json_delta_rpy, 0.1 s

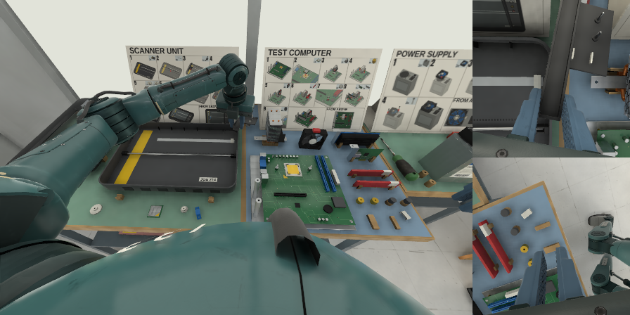R 358 -378 182, 0 0 -100, -100 -6 0, 13. L 578 133 96, 21 0 -98, 0 -100 0, 24. Base. Head 14 50. Camera 104 19 495, 62 15 -77, 24 -97 0

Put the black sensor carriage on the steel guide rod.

{"left": {"position": {"x": 0.5, "y": -1.9, "z": 0.1}, "rotation": {"roll": 0.0, "pitch": 0.0, "yaw": 0.7}, "grip": 0.00}}
